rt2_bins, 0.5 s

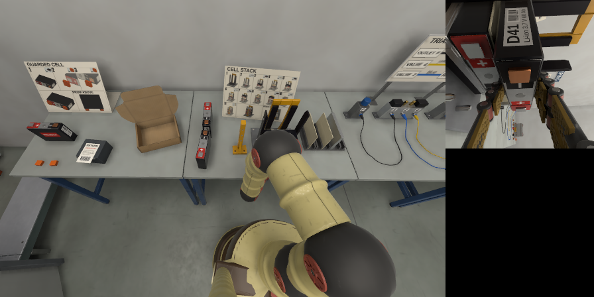R 531 -6 122, 88 -48 3, -2 1 100, 44. Base. Camera 45 205 896, 49 9 -86, 17 -98 0

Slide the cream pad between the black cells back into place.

0 125 127 128 128 128 128 187 128 128 128
